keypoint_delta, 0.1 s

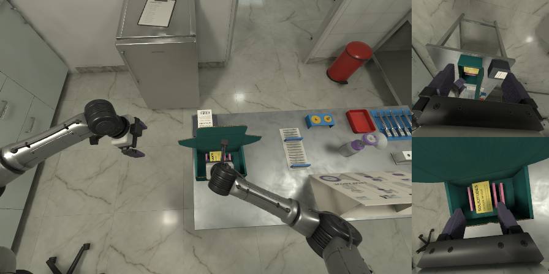R 46 718 200, -3 85 53, 100 0 6, 64. L -233 599 250, 26 97 1, -5 0 100, 94. Base. Head 13 66. Camera 869, 0 91 40, 100 0 0

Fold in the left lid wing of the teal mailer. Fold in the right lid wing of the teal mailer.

R533482514521504490460502500 L538509513503500460499500540 B500500500 E500500
